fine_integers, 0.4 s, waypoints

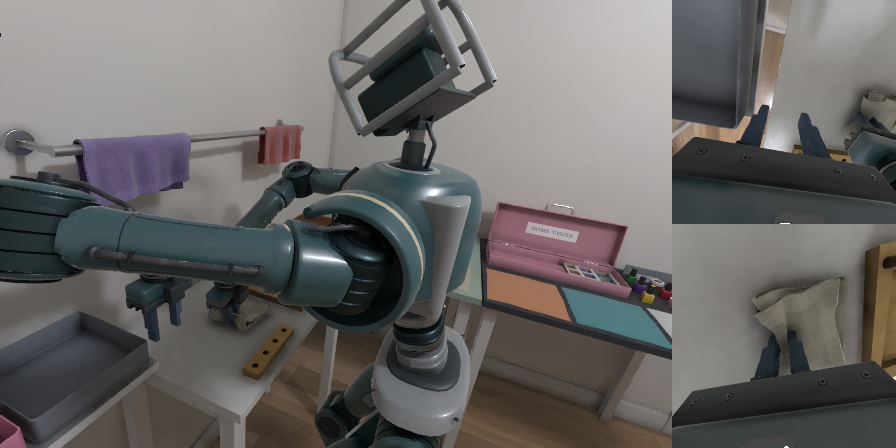R 416 -4 25, 8 -21 -98, 0 -98 21, 14. L 429 186 117, 0 -1 -100, 0 -100 1, 42. Base. Camera -58 582 586, 32 -88 -36, -92 -38 10
41606,-407,2480,29318,154,1131,1416,42918,18646,11724,31318,56,47,4194,0,0,0

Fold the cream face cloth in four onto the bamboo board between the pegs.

41590,-717,2771,29388,163,1016,959,42949,18616,11694,31319,55,42,4194,-17,5,0
